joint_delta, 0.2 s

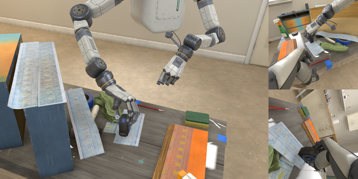R joints 19 67 -45 75 130 -24 -107, 474 -375 71, 45 -15 -88, 56 82 14, 27, tips 15 25 124, 21 67 125, 4 67 125, -13 68 121, -27 64 109. L joints 31 13 -63 99 42 -57 27, 319 -150 110, -32 -32 -89, -70 72 0, 14, tips 18 -27 107, 17 -68 108, 6 -43 74, -10 -40 67, -21 -39 59. Torso joints 489. Camera 1105 -646 612, -78 37 -51, 41 91 4

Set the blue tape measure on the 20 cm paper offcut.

R491488503492499512496485t499523493i499488496m500493498r500497499 L500500500500500500500499t500500500i500500500m500500500r500500500l500500500
